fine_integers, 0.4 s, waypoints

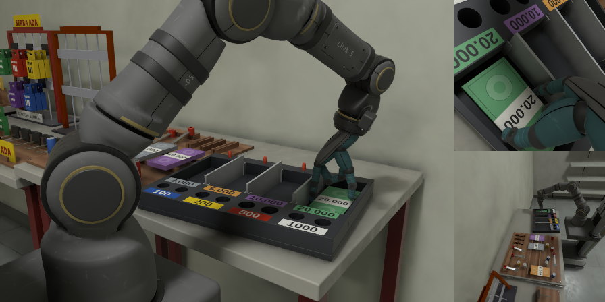R 478 -140 33, 8 -38 -92, -15 91 -39, 28, tips 22 24 106, 19 99 100, 5 30 60. Base. Camera -201 -401 324, 76 59 -29, 61 -79 -1
47777,-13995,3325,-2484,30259,-6041,2763,2171,2418,10610,1857,9878,9986,452,3004,6042,0,0,0

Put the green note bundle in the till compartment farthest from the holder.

47782,-13745,10375,-2466,30277,-6030,3333,2211,2408,10562,2012,11142,9140,452,3003,6030,-4,-9,0
